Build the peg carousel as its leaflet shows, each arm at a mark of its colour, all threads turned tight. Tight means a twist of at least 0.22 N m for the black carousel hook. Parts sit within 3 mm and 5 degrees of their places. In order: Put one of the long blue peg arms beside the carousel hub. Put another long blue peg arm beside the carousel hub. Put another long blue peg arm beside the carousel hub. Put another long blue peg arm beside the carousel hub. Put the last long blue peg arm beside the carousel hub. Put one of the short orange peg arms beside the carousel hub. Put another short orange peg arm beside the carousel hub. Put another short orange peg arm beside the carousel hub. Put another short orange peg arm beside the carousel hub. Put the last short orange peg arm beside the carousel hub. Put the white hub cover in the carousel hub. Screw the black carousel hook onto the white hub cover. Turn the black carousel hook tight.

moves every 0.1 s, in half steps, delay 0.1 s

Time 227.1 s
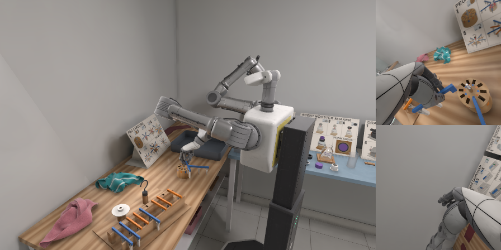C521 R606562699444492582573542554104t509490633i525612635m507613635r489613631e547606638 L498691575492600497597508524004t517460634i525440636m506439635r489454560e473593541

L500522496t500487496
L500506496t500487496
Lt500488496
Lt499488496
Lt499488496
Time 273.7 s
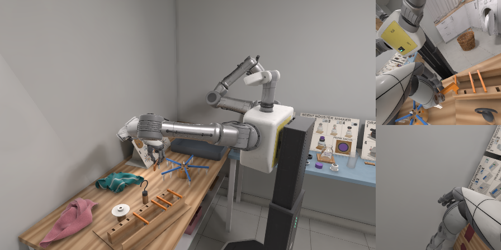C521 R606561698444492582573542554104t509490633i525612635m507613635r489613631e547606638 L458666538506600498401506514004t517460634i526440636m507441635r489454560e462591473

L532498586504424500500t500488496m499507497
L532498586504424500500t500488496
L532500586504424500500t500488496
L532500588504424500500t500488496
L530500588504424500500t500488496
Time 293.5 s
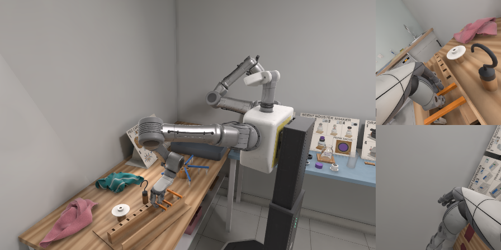C521 R605561699444492582573541554104t509490633i525612635m507613635r489613631e547606638 L461705498495600494563508577014t516465634i526434636m507434636r489456571e463593467

Lt501496500i500504500m500504500
Lt500497500i500504500m500504500
Lt501496500i500505500m500505500
Lt500501500i500505500m500505500
Lt500497499i499501499m500501499
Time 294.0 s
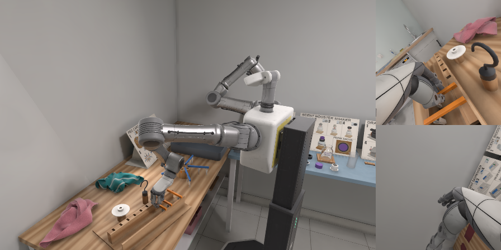C521 R606561698444492582573542554104t509490633i525612635m507613635r489613631e547606638 L461705497495600494563508577006t517461635i526439636m507439636r489456571e463593467

Lt501491497i499502498m500502498r500500499
Lt502485495i499503498m499503497r500500497
L502496500t501487496i499505499m499505498
L502482500t501489496i499506498m499506497r500500497
L502466500t501489497r500500497
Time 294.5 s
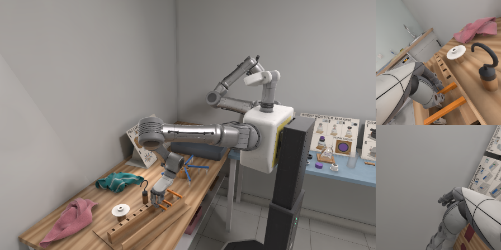C521 R606561699444492582573542554104t509490633i525612635m507613635r489613631e547606638 L461705497495600494563507577004t517459634i526439636m506439635r489456568e463593467

L504450500t501489496r500500497
L504436504500500500500t501489497m500505498r500500497
L509418521500510500500t501489496r500499497e517452485
L519408545500522500500t500489496r500499497e514448501
L529428580498538500500t500489496r500499497e497460544
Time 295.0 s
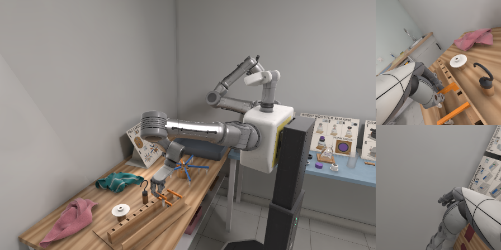C521 R606561698444492582573541554104t509490633i525612635m507613635r489613631e547606638 L462688500495600495567507574004t517460634i526440635m507440635r489455563e467584461

L539456612498552500500t500489496e482476589
L542480628498558500500t500489496r500499498e475486616
L544494629500562500500t500489496e482492621
L546500629500562498500t500489496r499499499
L548500629500562498500t500489496
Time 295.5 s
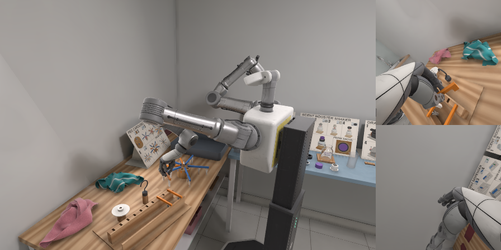C521 R605562699444492582573542554104t509490633i525612635m507613635r489613631e547606637 L472680531493600497594508532004t517460634i526440635m507440635r489454560e464577484

L546498627502562500500t500489496
L546502627504564500500t500489497e510496592
L544514625502562498500t500489497e512504587
L539532614502556498500t500489497e509520578
L527560578502538500500t500489496e500546564
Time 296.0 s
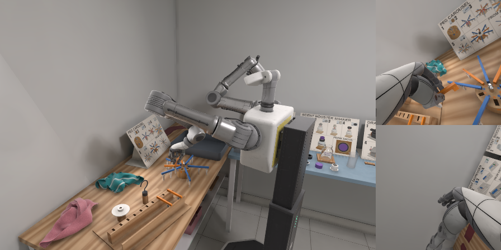C521 R606561699444492582573542554104t509490633i525612635m507613635r489613631e547606637 L484682566493600500597507476004t517460634i526440635m507440635r488454560e466577512

L515578541504522500500t500489496e495564548
L505568516t500489496
L502548502t500489496
L502524496t500489496
Lt500489496
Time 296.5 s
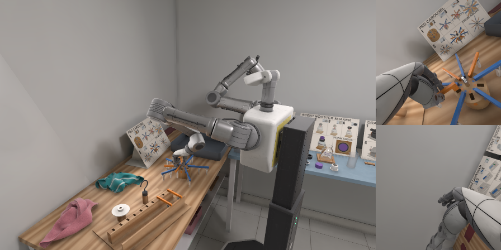C521 R606561699444492582573542554104t509490633i525612635m507613635r489613631e547606638 L487698574493600502592507462004t517460634i526440635m507440635r488454560e466589524

L502500498500500500500t500489496
Lt500489496
Lt500489496
L500504500498502502500t499489496
L500508500498502504500t499489497
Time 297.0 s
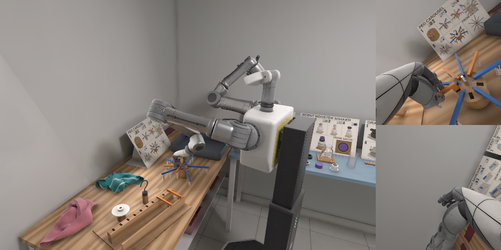C521 R606561699444492582573542554104t509490633i525612635m507613635r489613631e547606638 L487698574493600502592507462004t517460634i526440635m507440635r488454560e466590524

L502512498498502504500t499489497
L502514498t499489496
L502514498t499489496
L502512498t499489496
L502508498t499489496
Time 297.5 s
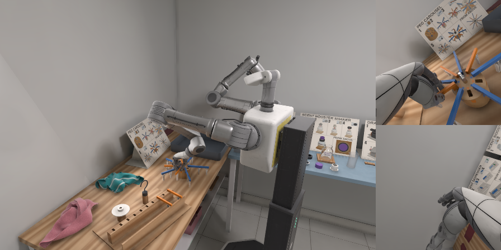C521 R606561699444492582573542554104t509490633i525612635m507613635r489613631e547606638 L487702574491600501591509460004t517460634i526440635m507440635r488454560e466593527

Lt499489496
Lt499489496
Lt499489496
Lt499489496
L502502498500500502500t499489496
L502508498500498504500t499489497
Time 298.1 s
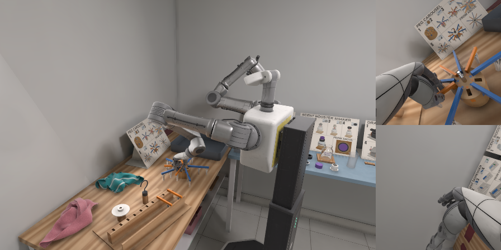C521 R606561699444492582573542554104t509490633i525612635m507613635r489613631e547606638 L487703574491600501591509460004t517460634i526440635m507440635r488454560e466594527

L502512500498498504500t499489497
L502510500t499492498i499504499m500504498
L502504498500498502500t500497499i500501500m500501500
Lt500500499i500499500m500499500
Lt500501500
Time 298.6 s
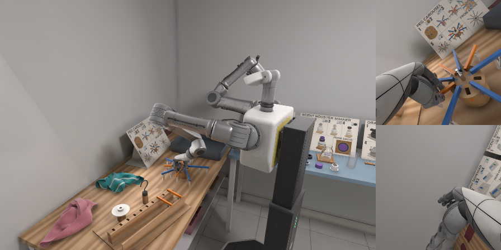C521 R606561699444492582573542554104t509490633i525612635m507613635r489613631e547606638 L487705575488599500592511462005t517460634i526439635m507439636r488454560e466597530

L502500498i500499500
Lt500501500i500499500m500499500
Lt500502500i500497500m500497500
hold
Lm500497500r500501502
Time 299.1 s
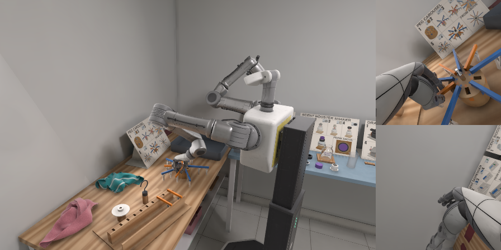C521 R606561699444492582573542554104t509490633i525612635m507613635r489613631e547606638 L487705575488599500592511462010t516463634i526437635m507437635r488454560e466598530

Lt500501500i500498500r500501506
Lt500501500r500501507
L502498498m500499500r501501506
L504498498t500501500r501501505
Lr501501504
